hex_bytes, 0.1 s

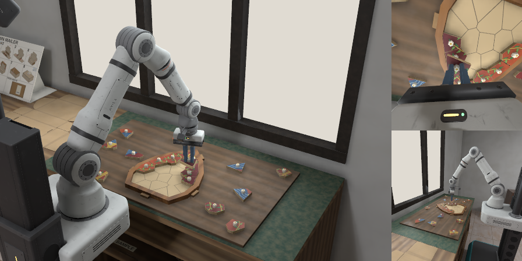R -25 1010 1575, 0 100 1, -98 0 21, 13. Base. Camera 1849, 0 49 87, 100 0 0

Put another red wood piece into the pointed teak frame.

9257EA8427FD808914F13800800800
